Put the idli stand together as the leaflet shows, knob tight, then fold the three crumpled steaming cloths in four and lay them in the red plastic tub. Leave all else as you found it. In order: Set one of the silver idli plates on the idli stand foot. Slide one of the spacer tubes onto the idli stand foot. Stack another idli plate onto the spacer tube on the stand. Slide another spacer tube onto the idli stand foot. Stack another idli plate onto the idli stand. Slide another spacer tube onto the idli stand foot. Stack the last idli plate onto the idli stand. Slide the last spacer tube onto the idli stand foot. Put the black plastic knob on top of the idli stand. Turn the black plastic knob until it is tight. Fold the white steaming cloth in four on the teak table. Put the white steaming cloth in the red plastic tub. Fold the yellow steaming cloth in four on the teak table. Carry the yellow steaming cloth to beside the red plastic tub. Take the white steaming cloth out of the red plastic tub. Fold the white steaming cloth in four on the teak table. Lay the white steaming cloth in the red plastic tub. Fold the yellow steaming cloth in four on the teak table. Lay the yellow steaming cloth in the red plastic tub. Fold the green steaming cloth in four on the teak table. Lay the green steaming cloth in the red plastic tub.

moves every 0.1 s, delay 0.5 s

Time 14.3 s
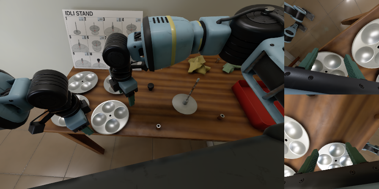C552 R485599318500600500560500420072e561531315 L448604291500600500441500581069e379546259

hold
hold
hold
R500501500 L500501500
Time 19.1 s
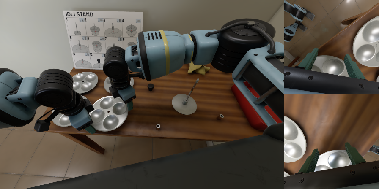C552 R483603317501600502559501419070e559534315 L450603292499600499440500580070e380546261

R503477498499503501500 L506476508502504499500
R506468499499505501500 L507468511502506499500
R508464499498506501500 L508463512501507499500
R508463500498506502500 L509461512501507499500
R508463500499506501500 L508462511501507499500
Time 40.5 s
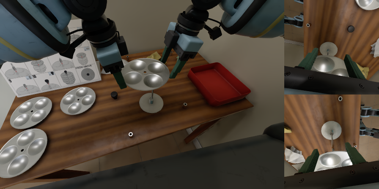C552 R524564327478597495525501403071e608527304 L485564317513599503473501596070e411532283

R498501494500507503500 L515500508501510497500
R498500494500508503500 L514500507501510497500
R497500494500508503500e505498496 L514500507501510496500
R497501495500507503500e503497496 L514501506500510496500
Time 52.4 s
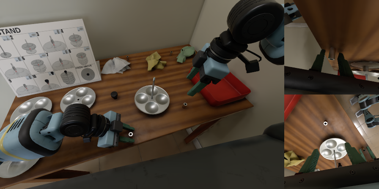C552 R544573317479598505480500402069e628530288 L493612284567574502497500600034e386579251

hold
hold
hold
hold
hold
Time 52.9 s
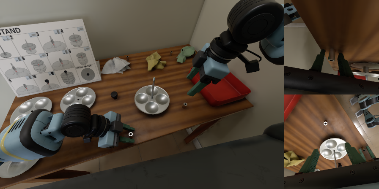C552 R544573317479598505480500402069e628530288 L493612284567574502497500600023e386579251

hold
L500490501
L500480501
L499472502
L499468504
L501465508e502480517
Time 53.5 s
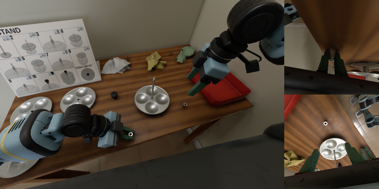C552 R544573317479598505480500402069e628530288 L493612284567574502497500600015e386579251

L503464513
L506463518
L508464522
L510466525
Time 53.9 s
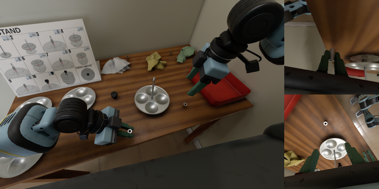C552 R544573317479598505480500402069e628530288 L492601285567574503496500600015e386574255

L512469526
L513472527
L514475527500500500500
L516478528
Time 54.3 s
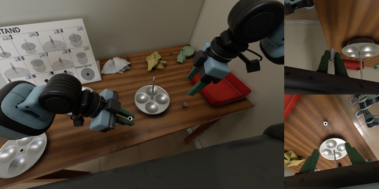C552 R544573317479598505480501402069e628530288 L495584292567574502497500600015e389565264

L519481528
L522483530
L523485530
L520491526
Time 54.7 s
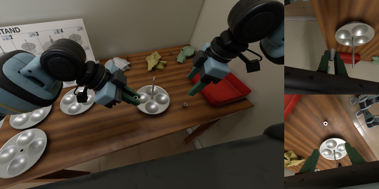C552 R544573317479598505480501402069e628530288 L500572304567574502497500600015e398558273

L517497522e520491509
L512505516
L508510510
L503509505
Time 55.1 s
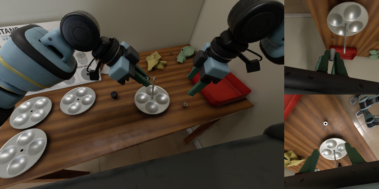C552 R544573317479598505480501402069e628530288 L509564317567574501497501600015e410552282

L501503501
hold
hold
hold
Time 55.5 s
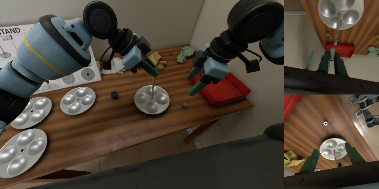C552 R544573317479598505480501402069e628530288 L515566325567574502497500600015e417551285

L499501500
L499502500
L499504500
L500505501
L500505501
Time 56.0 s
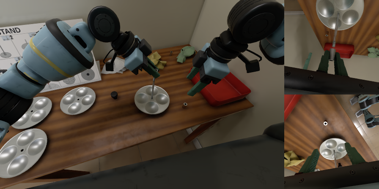C552 R544573317479598505480500402069e628530288 L515567325567574502497500600015e418551285

L500505500
L500505500
L500505500
L500505500
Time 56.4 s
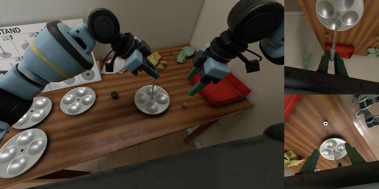C552 R544573317479598505480500402069e628530288 L515568325567574502497500600015e417552284

L500505500
L500504500
hold
hold
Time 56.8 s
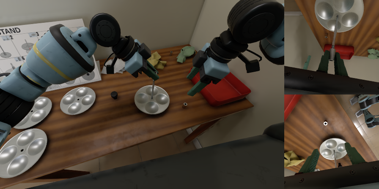C552 R544573317479598505480500402069e628530288 L515570325567574502497500600015e417554284

hold
L499505500
L499511500
L500515500
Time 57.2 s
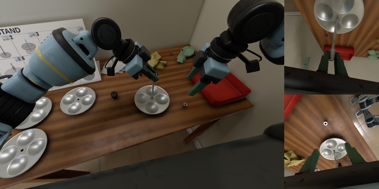C552 R544573317479598505480500402069e628530288 L515572325567574502497500600015e417555284

L500517500
L500519500
L500520500
L500520500
L500520500
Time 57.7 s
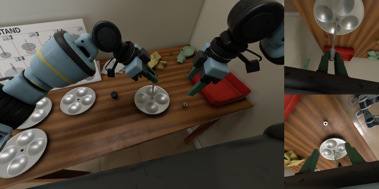C552 R544573317479598505480500402069e628530288 L515575325567574502497500600015e417557283

L500520500
L499521500e498507497
L499521500
L500519500
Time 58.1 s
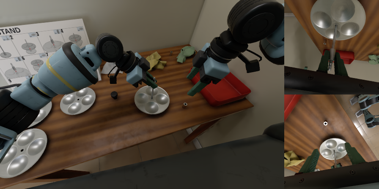C552 R544573317479598505480500402069e628530288 L515584325567574502497500600015e417562282

L500518500
L500516500
L499512500
L499509500
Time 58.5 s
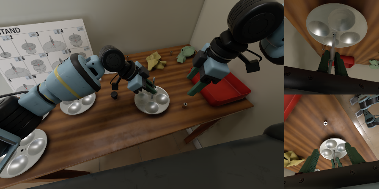C552 R544573317479598505480500402069e628530288 L515593325567574502497500600015e416566280

hold
hold
L500500500
hold
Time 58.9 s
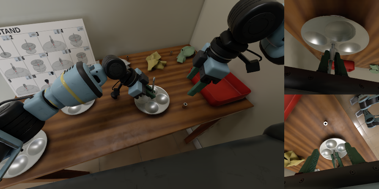C552 R544573317479598505480500402069e628530288 L515600325567574502497500600015e417570279

hold
L500501500
L500502501
L500502501
L500501500
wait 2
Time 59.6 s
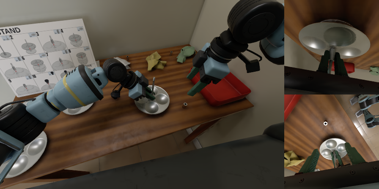C552 R544573317479598505480500402069e628530288 L515602325567574502497500600015e417570278

L500500500500500500520
hold
hold
hold
hold
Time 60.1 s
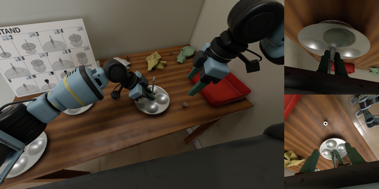C552 R544573317479598505480500402069e628530288 L515603325567574502497500600015e417571278

hold
L494494500500500500505
L487486499500500501514
L481479499500499503500
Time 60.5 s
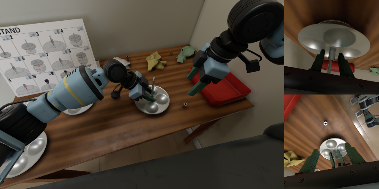C552 R544573317479598505480500402069e628530288 L515603325567574502497500600035e417571278

L477476499500499505509
L475474499500498507500
L474473500499497510509
L474472500499497511500e490468505
L477473499499498511504
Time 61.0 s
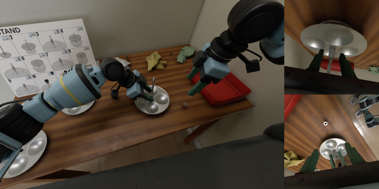C552 R544573317479598505480500402069e628530288 L511599325566575502497500600049e413567278

L482480499499498509500
L488486500500499506500
L494494500
hold
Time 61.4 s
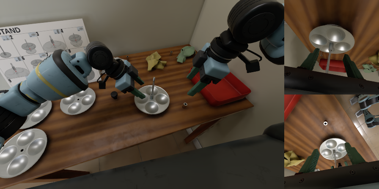C552 R544573317479598505480500402069e628530288 L500587325556583504493500600067e407556279

hold
hold
R500497500 L501497500
R500490500e498505503 L501490500e506503499
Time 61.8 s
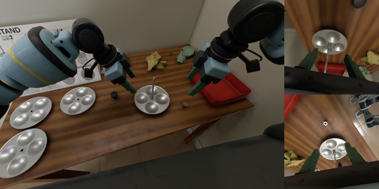C552 R544573317479598505480500402069e628530288 L493579324546588505491499600071e406549280

R500481500e496506503 L500480500e509502497
R500476500501500500500e495500503 L500475500501499500500e510494496
R500473500e494495502 L500473500e510489496
R500474500e494492501 L500474500e510485496
R500477500e494491500 L500477500e509484495
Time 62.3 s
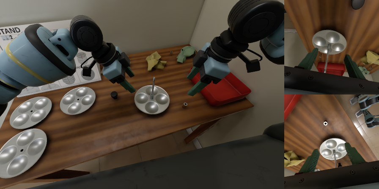C552 R544572317479598505480501402069e627531289 L493578324546588505491500600071e407550280

R500480500e495490498 L500480500e509485494
R500485500e495492497 L500486500e509488492
R501494500499500499500e495499497 L500495500499500500500e508494492
R500502500e496506499 L500502499e506502495
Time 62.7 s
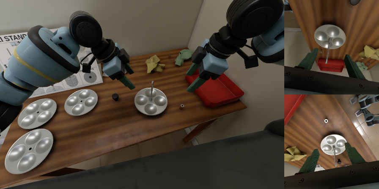C552 R543571321479598506480502402069e624540293 L492577328547588506490499599071e410557282

R500503500499500500500 L500504500
hold
hold
R500499500
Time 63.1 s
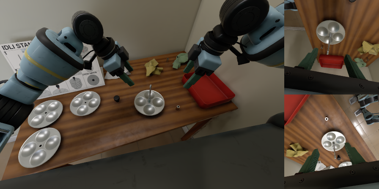C552 R542574326479598506480501402069e621548298 L491580334547588506490499599071e413562284

B502502501
B510508503
B521516505
B531523507
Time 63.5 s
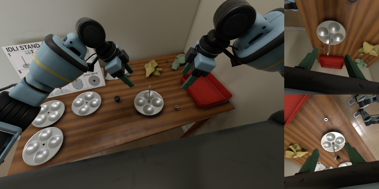C552 R542577327479598504480500402069e620551298 L491583335546588505490500599071e413565285

B536527509
B534526509
B528522507
B518514505
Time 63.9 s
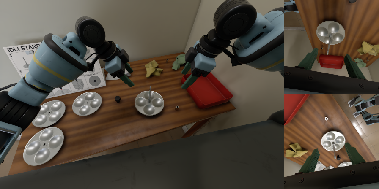C552 R541576327479598505480500402069e618551301 L490582335546589505490499599071e410565287

hold
hold
hold
hold
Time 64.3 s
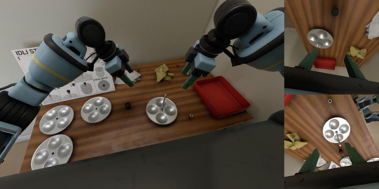C552 R542577327480598504480500402069e619551299 L491583335547588505490500599071e412565285

hold
hold
hold
hold
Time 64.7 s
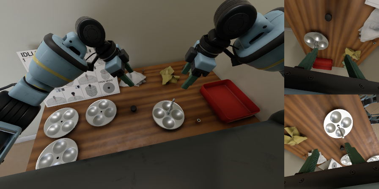C552 R542576327479598504480500402069e620551298 L491582335546588505490500600071e413565285

hold
hold
R489501500500498500500 L492500497500500502500
R478502499500497500500 L484501493500501504500
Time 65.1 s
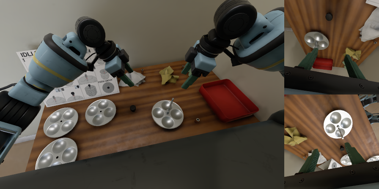C552 R542576327479598504480500402069e620551298 L491583335546588505490500599071e413565285

R468504498500496500500 L475501490499502505500
R463505498500494500500 L470502489499502507500
R460507498500494500500 L468502489499502508500
R459509498500494500500 L467503489499502508500
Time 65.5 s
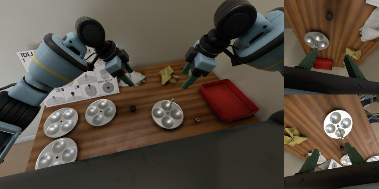C552 R541576327479598504480500402069e619551299 L490582335546589505490500599071e412565285

R458510498500493500500 L465504490499502508500
R458511498500493500500 L464504490499502508500e476489489
R460512499500494500500 L464504491499502508500e474483488
R461513499500494500500 L464505491500502507500e477488487
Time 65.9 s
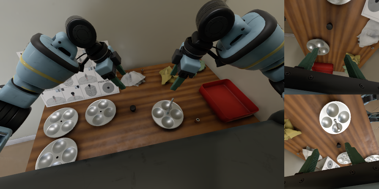C552 R527578326479598502488500401069e606554308 L479583330538592503492499600071e405564281

R461514499501495500500 L465507492500501505500
R462515499 L466510493499499502500
R462517499500498501500 L465514495
R462519500e469505502 L465518496500499500500
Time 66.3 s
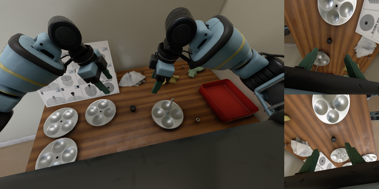C552 R508583325479598500498499400069e590557314 L464585325527596501496500600071e394559276

R463522500500499500500 L464522497500498500500
R464523500501499500500 L463525498500498500500
R468522500501498500500 L466525499
R473519501 L471522500500499500500
